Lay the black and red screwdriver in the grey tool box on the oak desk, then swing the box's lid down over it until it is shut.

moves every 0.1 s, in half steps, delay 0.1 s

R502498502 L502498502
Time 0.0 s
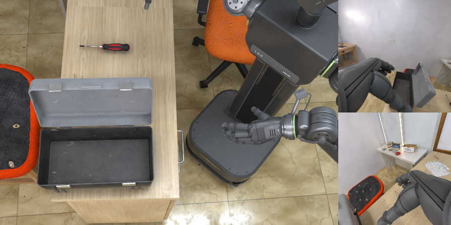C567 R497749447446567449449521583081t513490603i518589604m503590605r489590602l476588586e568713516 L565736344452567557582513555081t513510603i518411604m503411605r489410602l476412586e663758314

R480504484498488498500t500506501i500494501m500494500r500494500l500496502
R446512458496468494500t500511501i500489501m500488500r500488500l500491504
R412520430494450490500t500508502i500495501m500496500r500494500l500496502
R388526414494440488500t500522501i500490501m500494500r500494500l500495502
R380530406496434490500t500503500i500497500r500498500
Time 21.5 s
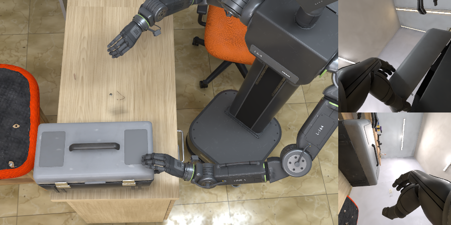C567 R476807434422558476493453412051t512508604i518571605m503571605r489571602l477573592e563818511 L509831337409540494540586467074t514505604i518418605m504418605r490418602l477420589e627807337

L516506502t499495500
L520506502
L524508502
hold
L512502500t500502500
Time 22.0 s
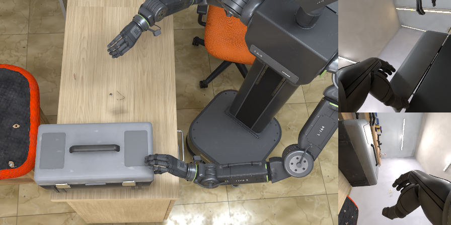C567 R476807434422558476493453412051t512508604i518571605m503571605r489571602l477573592e563818511 L512833337408540493540586468069t512500605i518418605m504418605r490418602l477420589e630809337

Lt500503500
Lt500504500
hold
hold
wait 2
L502500498
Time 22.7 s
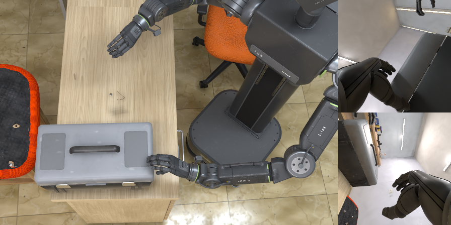C567 R476807434422558476493453412051t512508604i518571605m503571605r489571602l477573592e563818511 L513833337409540493540586468073t512503604i518418605m504418605r490418602l477420589e631809336

hold
hold
hold
L520486496t500503500i500497500m500497500r500497500l500497499
L536472492t501507499i500493499m500492500r500492500l499494497
L542450480l499494497e550480462
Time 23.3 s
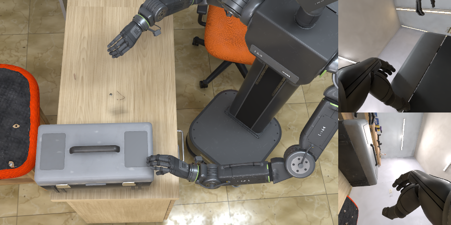C567 R476807434422558476493453412051t512508604i518571605m503571605r489571602l477573592e563818511 L513833337409540493540586468074t512504605i518417605m504418605r490417602l477419589e631809336

L536430472l499496498
L526408462
L516394456l500497498
L508384450
L502380448
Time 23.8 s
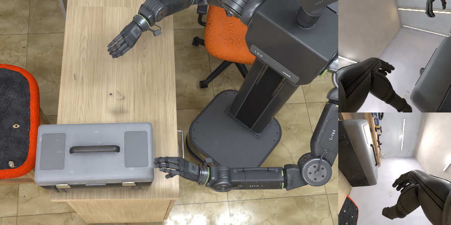C567 R476807434422558476493453412051t512508604i518571605m503571605r489571602l477573592e563818511 L519819330409540493540586468081t513510603i518411604m504410605r489410602l476413586e640803328

L498380448
L496386452
L496420466
L500456482
L502486496
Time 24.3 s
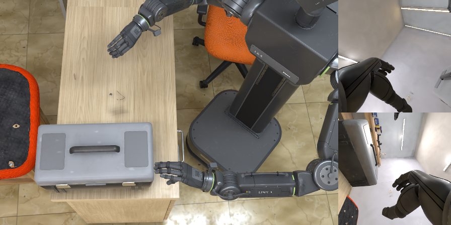C567 R476807434422558476493453412051t512508604i518571605m503571605r489571602l477573592e563818511 L519795320409540493540586468081t513510603i518411604m504410605r489410602l477415587e641788320

hold
hold
hold
hold
hold
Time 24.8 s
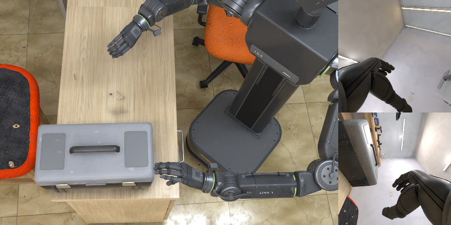C567 R476807434422558476493453412051t512508604i518571605m503571605r489571602l477573592e563818511 L519794319409540493540586468081t513510603i518411604m504410605r489410602l477415587e641787320

hold
hold
hold
hold
hold
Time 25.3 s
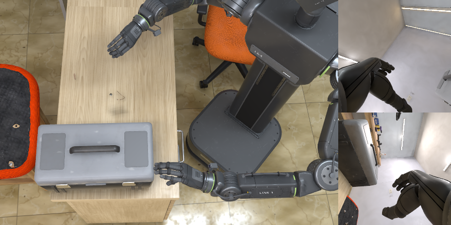C567 R476807434422558476493453412051t512508604i518571605m503571605r489571602l477573592e563818511 L519794319409540493540586468081t513510603i518411604m504410605r489410602l477415587e641787320

done
